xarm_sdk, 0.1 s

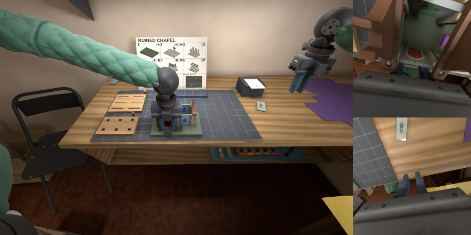R 728 -320 181, 0 0 -100, 22 -98 0, 19. L 555 149 40, 0 0 -100, 22 -98 0, 33. Camera 144 17 462, 74 17 -65, 22 -98 0
right.set_servo_cartesian([728.2, -319.9, 181.1, 179.9, 0.0, 12.5])
right.set_gripper_position(143)
left.set_servo_cartesian([554.7, 148.5, 39.9, -179.8, -0.2, 12.8])
left.set_gripper_position(257)

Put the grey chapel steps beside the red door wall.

right.set_servo_cartesian([728.2, -319.8, 181.1, 180.0, 0.0, 12.6])
left.set_servo_cartesian([554.8, 148.7, 39.7, -179.8, -0.2, 12.8])
left.set_gripper_position(373)
